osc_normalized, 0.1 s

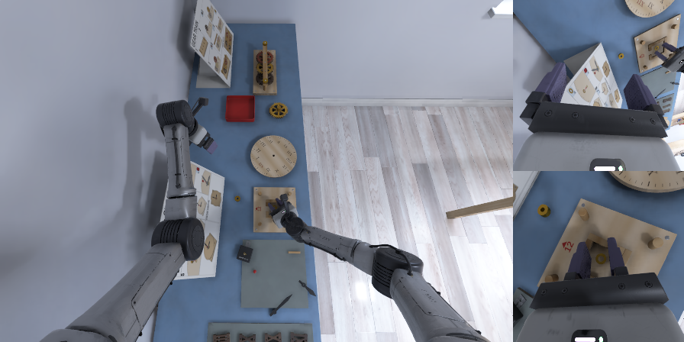R 421 -79 48, 67 43 -61, 54 -84 0, 30. L 587 190 310, 8 -17 -98, -58 -81 9, 94. Base. Head 0 69. Camera 216 0 983, 36 0 -93, 0 -100 0

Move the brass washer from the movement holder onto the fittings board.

[-0.001, 0.001, -0.023, 0.000, -0.003, 0.013, 0.37, 0.000, 0.000, 0.000, 0.000, 0.000, 0.000, -1.00, 0.000, 0.000, 0.000, 0.000, 0.000]
